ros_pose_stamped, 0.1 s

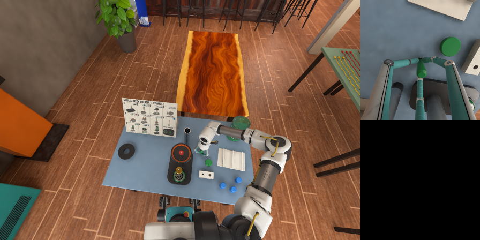R 499 -175 19, 0 -1 -100, -89 45 -1, 10, tips 0 -10 198, 10 6 199, -11 7 199. Base. Camera 114 -9 1110, 53 -1 -85, -2 -100 0
pose: {position: {x: 0.4990, y: -0.1753, z: 0.0186}, orientation: {x: 0.523, y: -0.853, z: 0.003, w: 0.000}}
gripper: {position: 0.0105}
thumb: {thumb_x: 0.0000, thumb_y: -0.0100, thumb_z: 0.1984}
index: {index_x: 0.0103, index_y: 0.0063, index_z: 0.1993}
middle: {middle_x: -0.0111, middle_y: 0.0066, middle_z: 0.1990}
base: {forward: 0.0000, left: 0.0000, turn_left: 0.000}

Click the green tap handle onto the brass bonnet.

pose: {position: {x: 0.4989, y: -0.1751, z: 0.0446}, orientation: {x: 0.523, y: -0.853, z: 0.003, w: 0.000}}
gripper: {position: 0.0000}
thumb: {thumb_x: 0.0000, thumb_y: 0.0042, thumb_z: 0.1934}
index: {index_x: -0.0092, index_y: -0.0056, index_z: 0.1906}
middle: {middle_x: 0.0094, middle_y: -0.0045, middle_z: 0.1903}
base: {forward: 0.0000, left: -0.0002, turn_left: 0.000}
